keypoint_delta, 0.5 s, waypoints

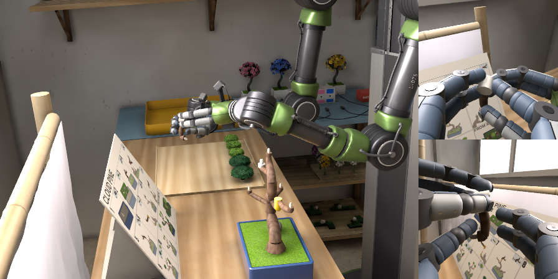R -100 450 1320, -44 -14 -89, -88 -14 46, 22, tips 0 -22 145, 12 17 146, -12 17 146. L -89 418 1311, -94 19 30, 33 18 92, 7, tips 0 11 144, 12 -12 146, -12 -13 146. Base. Camera 734, -2 34 94, 100 6 0

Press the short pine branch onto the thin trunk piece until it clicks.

R504506560482509504478506515t500501501i500501500m500502500 L504508479499487502502480518t500481490i500518492m500518492 B500500500
